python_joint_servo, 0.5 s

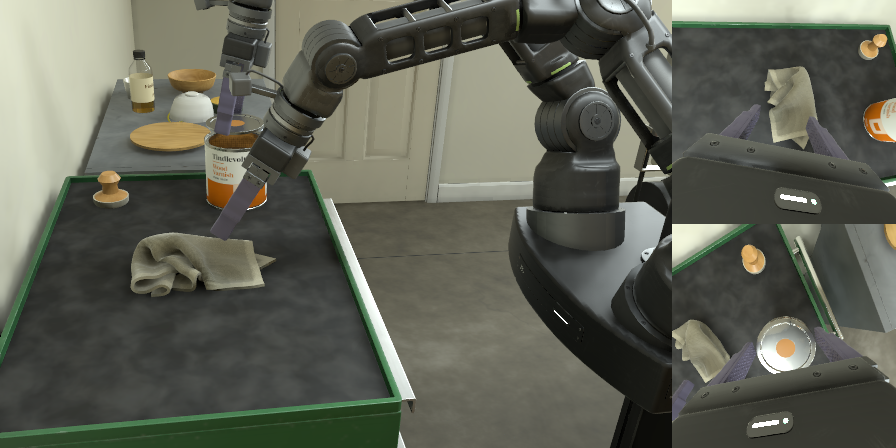R joints -2 29 -10 66 -17 71 9, 630 -333 1116, 20 -5 -98, -23 -97 0, 102. L joints 109 -62 107 85 -128 -48 155, 642 -47 1070, 48 -15 -87, -30 -95 0, 80. Torso joints 595. Camera 675 813 1489, -18 -87 -45, -98 18 5
right.servo_j([-0.040, 0.506, -0.169, 1.157, -0.300, 1.245, 0.162])
right.gripper.move(0.102)
left.servo_j([1.901, -1.085, 1.873, 1.489, -2.228, -0.832, 2.699])
left.gripper.move(0.080)
torso.move(0.595)

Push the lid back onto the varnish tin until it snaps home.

right.servo_j([-0.038, 0.505, -0.170, 1.171, -0.301, 1.230, 0.164])
right.gripper.move(0.092)
left.servo_j([1.675, -0.890, 1.670, 1.801, -2.316, -0.852, 2.577])
